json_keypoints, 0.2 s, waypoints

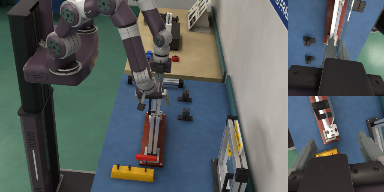R 433 -231 349, 25 48 -84, 97 -14 21, 94. L 444 -53 326, 0 0 -100, -100 2 0, 9. Base. Camera 424 -1462 1191, -2 83 -55, 100 7 6
{"right": {"points": [403.7, -289.0, 449.4, 378.4, -223.3, 336.9, 488.4, -239.0, 360.3]}, "left": {"points": [443.4, -52.3, 445.8, 429.3, -52.6, 325.7, 458.4, -53.0, 325.8]}, "base": [0.0, 0.0, 0.000]}

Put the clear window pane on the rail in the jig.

{"right": {"points": [403.3, -289.0, 449.5, 378.0, -223.3, 337.0, 488.0, -239.0, 360.4]}, "left": {"points": [442.9, -52.2, 409.9, 433.1, -52.6, 289.9, 453.5, -52.8, 289.9]}}
